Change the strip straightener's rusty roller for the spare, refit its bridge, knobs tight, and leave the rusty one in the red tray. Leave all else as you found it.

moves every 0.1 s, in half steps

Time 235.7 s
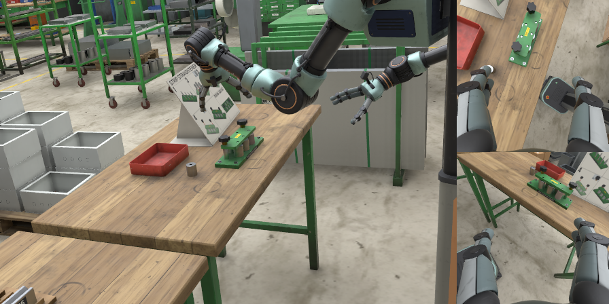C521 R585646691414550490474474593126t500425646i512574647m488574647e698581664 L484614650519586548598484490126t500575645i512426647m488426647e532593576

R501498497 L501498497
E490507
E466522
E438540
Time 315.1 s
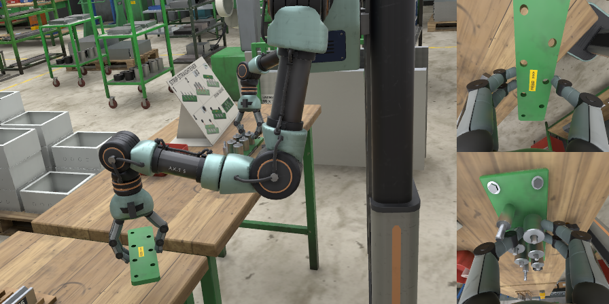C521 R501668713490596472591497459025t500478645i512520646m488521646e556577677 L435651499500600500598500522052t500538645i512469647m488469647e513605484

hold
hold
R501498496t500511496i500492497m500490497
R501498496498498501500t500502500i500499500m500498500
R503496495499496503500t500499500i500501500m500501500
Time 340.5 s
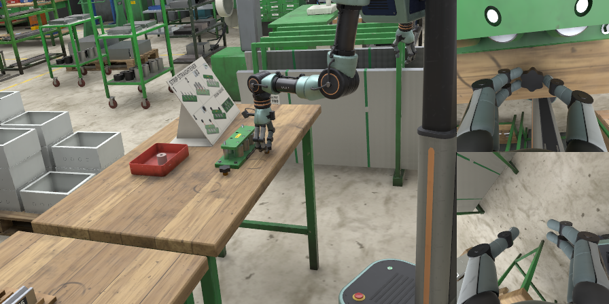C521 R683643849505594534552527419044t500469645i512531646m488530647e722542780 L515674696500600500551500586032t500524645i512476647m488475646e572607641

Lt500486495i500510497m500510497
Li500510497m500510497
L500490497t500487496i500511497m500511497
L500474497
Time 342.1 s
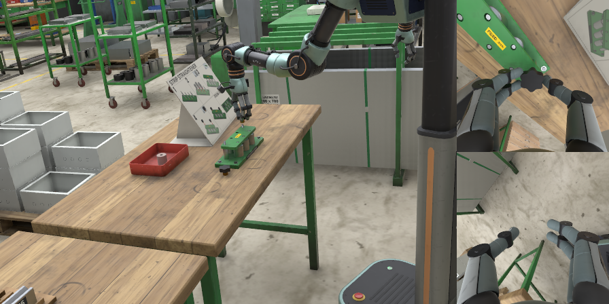C521 R682643849505594534552527419044t500469645i512531646m488530647e722541780 L495651723501600499456501590030t500523645i512477646m488476646e552596667

L500502497
hold
hold
L500498497502500501500
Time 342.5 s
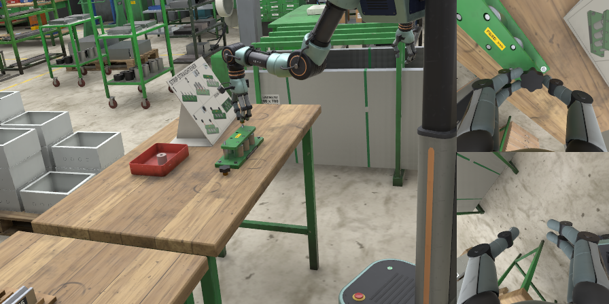C521 R683643849505594534552527419044t500469645i512531646m488530647e722542780 L495652723500600500456501590030t500523645i512477646m488476646e552596667

hold
hold
hold
hold
L498504499
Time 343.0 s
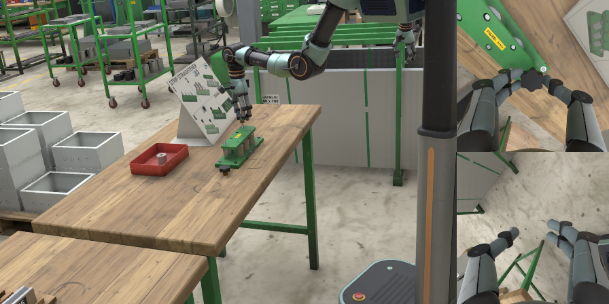C521 R683643849505594534552527419044t500469645i512531646m488530647e722542780 L495652723500600500455500590030t500523645i512477646m488476646e552596667

L498508499500502500500
L498508499500506500500
L501506498500512500500
L501506498500524500500
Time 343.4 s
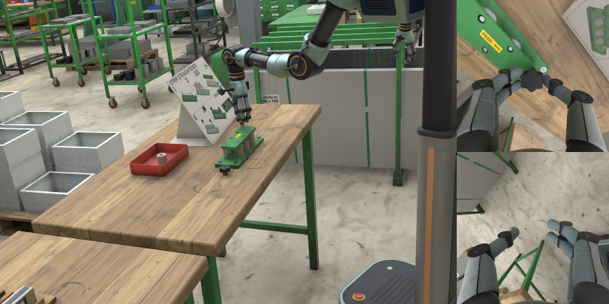C521 R682643849505594534552527419044t500469645i512531646m488530647e722542780 L495654723500600500461500592030t500523645i512477646m488476646e552596667

L501508498500538500500
L500508497500552500500
L500508497500564500500
L501504498501584498500
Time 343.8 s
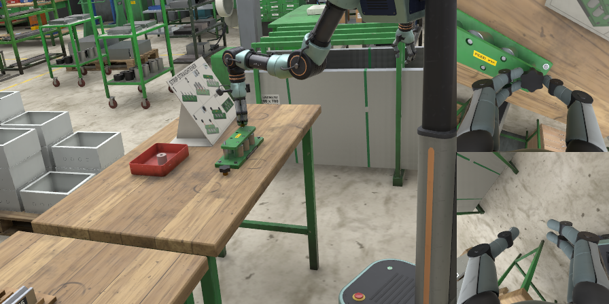C521 R683643849505594534552527419044t500469645i512531646m488530647e722542780 L495655723500600499501501600030t500523645i512477646m488476646e552596668

L501502498503600500500
L501502498503608500500
L502502497500608500500
L502502497500610500500
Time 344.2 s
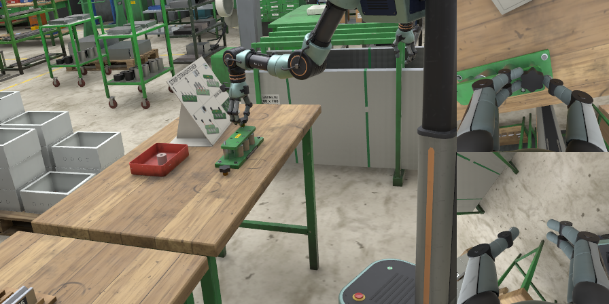C521 R683643849505594534552527419044t500469645i512531646m488530647e722542780 L495656723500600499569501572030t500523645i512477646m488476646e552596668

L502502497501608498500
L504502495501612498500
L504502495501610498500
L504502495501610498500
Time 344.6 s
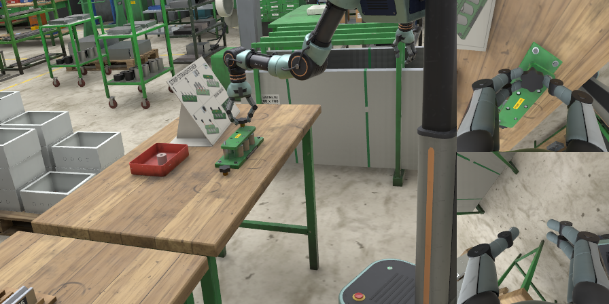C521 R683643849505594534552527419044t500469645i512531646m488530647e722542780 L495656723500600500600500503030t500523645i512477646m488476646e553596667

L502500494501604498500
L502496494500568500500
L502490497500526500500
L502490497
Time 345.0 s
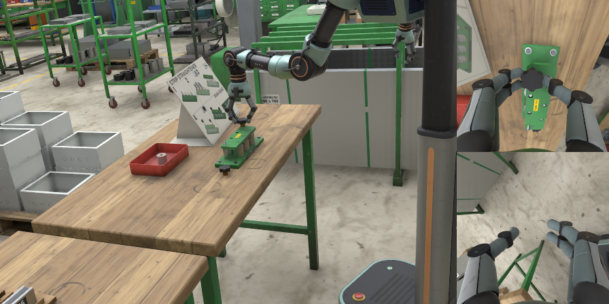C521 R682643849505594534552527419044t500469645i512531646m488530647e722542780 L495655723499600500593501464030t500523645i512477646m488476646e553597667

hold
hold
hold
L501496496t500493498i500505499m500505499
L501500496t500501500i500501500m500501500
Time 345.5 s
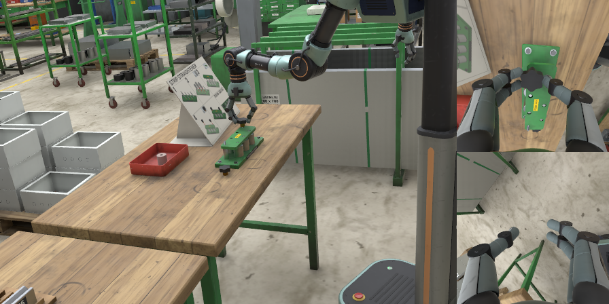C521 R682643849505594534552527419044t500469645i512531646m488530647e722541780 L495655723500600500593501464030t500523645i512476647m488475646e553597667

L500500497t500502500i500499500m500499500
Lt500503500i500497500m500497500
L496500499t500503500i500496500m500496500
L493500500t500508500i500492500m500492500
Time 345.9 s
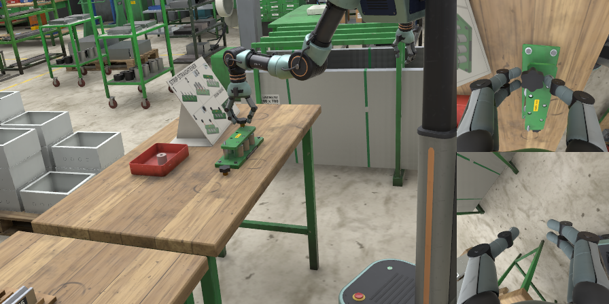C521 R683643849505594534552527419044t500469645i512531646m488530647e722542780 L495655723500600500593500464038t500527645i512473647m488472647e553596667

L489500502t500515500i500487500m500486500
L487500500t500514500m500489500
L486498502t500509500
L486498502t500503500
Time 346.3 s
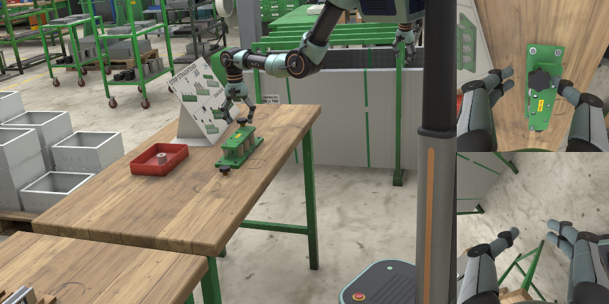C521 R682643849505594534552527419044t500469645i512531646m488530647e722542780 L492656724500600500593500464063t500541646i512461647m488461647e550595668

L485498504
L479498502i500499500
L466496492
L453498479t500496500
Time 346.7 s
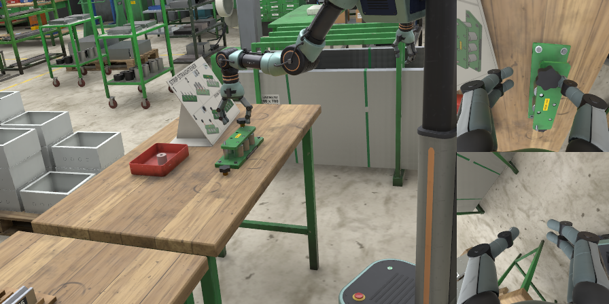C521 R683643849504594534552527419044t500469645i512531646m488530647e722542780 L488656723501600500593499464072t500549646i512461647m488460647e547592669

L448498483t500492500
L451498495t500487500
L470498517t500486500
L489498534500500500500t500488499
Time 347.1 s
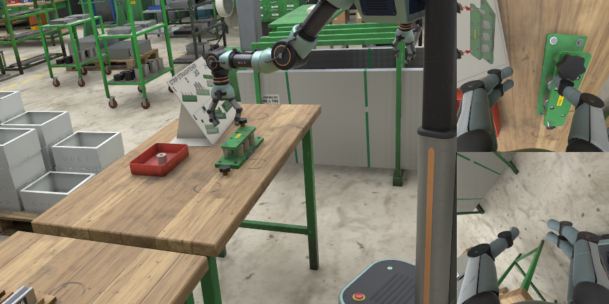C521 R682643849505594534552527419044t500469645i512531646m488530647e722542780 L480656722500600500593500464064t500542646i512460647m488460647e540588671

L515496544t500492499
L532496544t500496499
L544498531t500502500
L548500516t500507501
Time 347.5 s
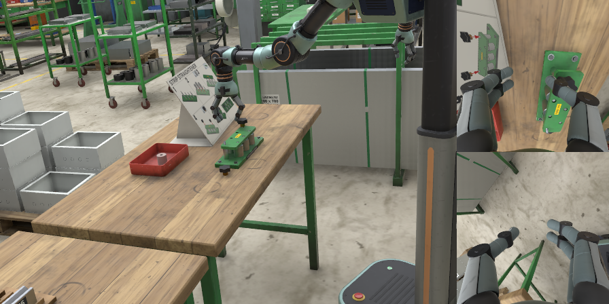C521 R682643849505594534552527419044t500469645i512531646m488530647e722541780 L483655731500600500593500464052t500529644i512460647m488460647e541585676

L542502497t500511502
L530504477t500513502
L512504461t500514502
L493504450t500513501
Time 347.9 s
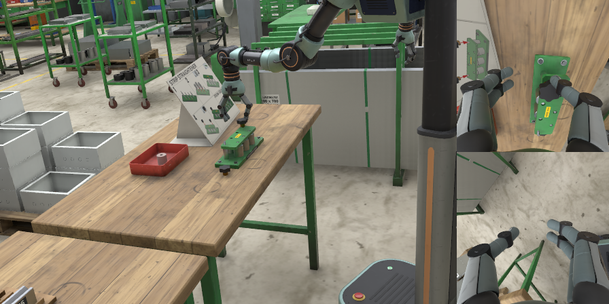C521 R683644850504594534552527419044t500469645i512531646m488530647e722541780 L490655730500600501593500464064t500542646i512460647m488460647e547590674

L470504440t500510500
L454502445
L450500470t500494500
L458500496502502501500t500490501
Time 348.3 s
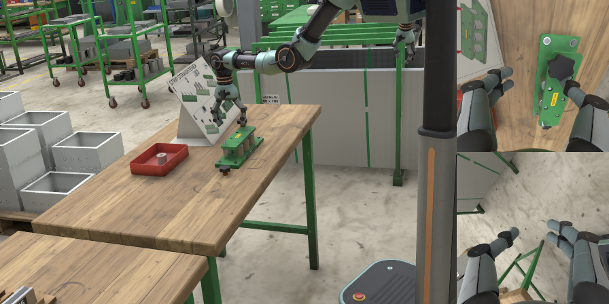C521 R682643848505594534552527419044t500469645i512531646m488530647e722541780 L484656721500600500593499464075t500552645i512460647m488460647e543590669

L476500519t500488501
L493496535t500489500
L516496542t500490500
L535498547t500495499
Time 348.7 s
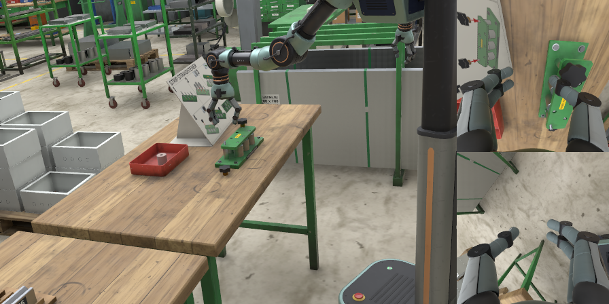C521 R682643849505594534552527419044t500469645i512531646m488530647e722542780 L480656727499600500593500463056t500533645i512460647m488460647e539585674

L549500535t500502500
L553502520t500508501
L544504495t500512501
L531502476t500514501
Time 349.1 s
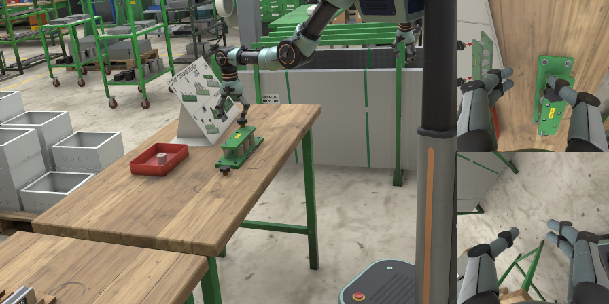C521 R683644850505594534552527419044t500469645i512531646m488530647e722541780 L489656732500600500593500464057t500534645i512460647m488460647e545588676

L509502459t500513501
L489502449t500511501
L468504446
L457502455t500497500
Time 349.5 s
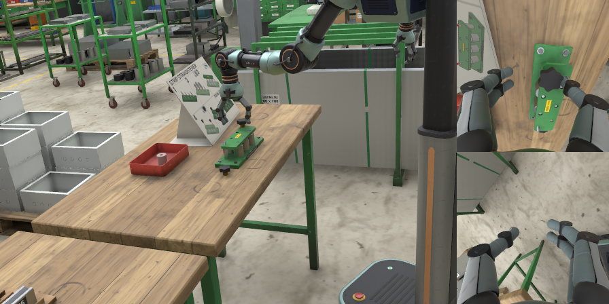C521 R683643849504594534552527419044t500469645i512531646m488530647e722541780 L487656724500600500593500464076t500554645i512460647m488460647e546591670

L454500475t500491500
L458498499t500488500
L476498519t500488500
L495496534t500489500
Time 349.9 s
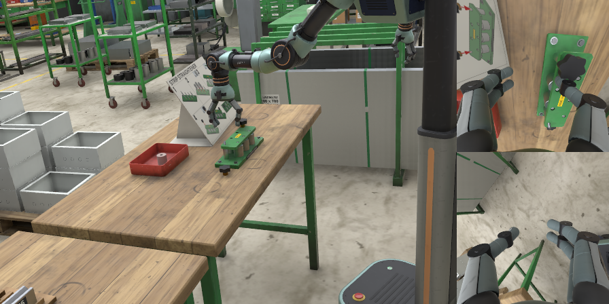C521 R682643849505594534552527419044t500469645i512531646m488530647e722542780 L480657723500600499593500464066t500543645i512460647m488460647e540587671

L517496543t500491500
L536498545
L549500535t500503501
L551502516t500508501
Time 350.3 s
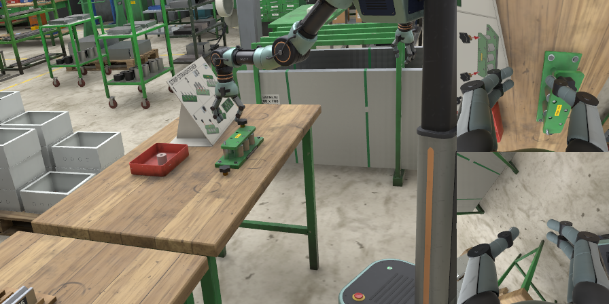C521 R682643849505594534552527419044t500469645i512531646m488530647e722542780 L483656731500600500593501463052t500529644i512460647m488460647e542586676

L544504495t500512501
L526504475t500514501
L507504458t500513501
L489502449t500511501
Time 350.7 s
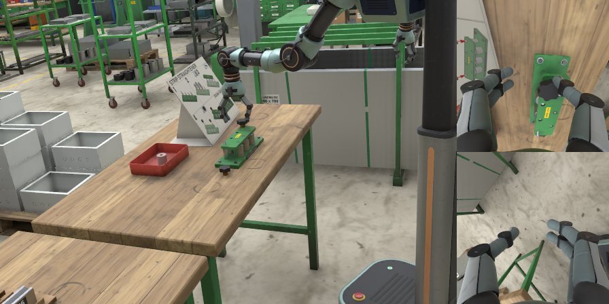C521 R683643850504594534552527419044t500469645i512531646m488530647e722541780 L490656729500600501593500464068t500546646i512460647m488460647e547590674

L467504445t500506500
L454502455t500498500
L452500477t500491500
L458498499t500488500
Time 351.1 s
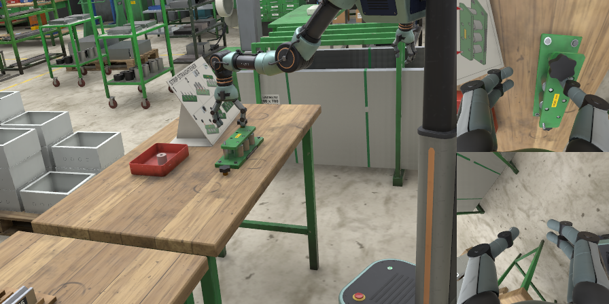C521 R682643849505594534552527419044t500469645i512531646m488530647e722542780 L482657721500600500593500464074t500552645i512460647m488460647e542590669

L477498520t500487500
L496496535t500487500
L519496544t500490500
L535496547t500495500
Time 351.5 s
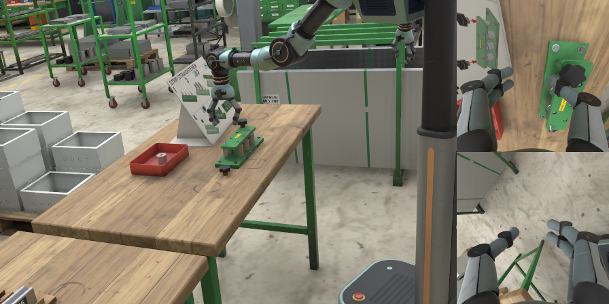C521 R682643849505594534552527419044t500469645i512531646m488530647e722542780 L480656728499600500593500463054t500532645i512460647m488460647e539585674

L549500535t500502500
L552502517t500508501
L544504495t500511501
L530502477t500514502
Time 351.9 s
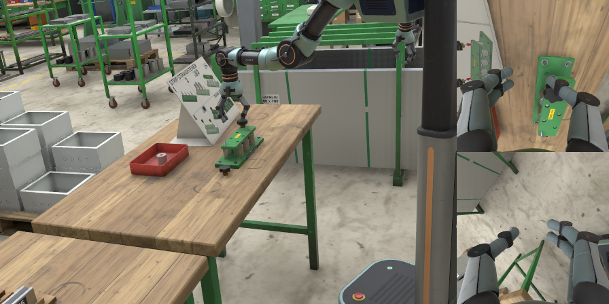C521 R683644850505594534552527419044t500469645i512531646m488530647e722541780 L489656732500600500593501464056t500533645i512460647m488460647e545588676

L527504478t500514501
L529504482t500512501
L526502465t500509500
L521498448t500501500
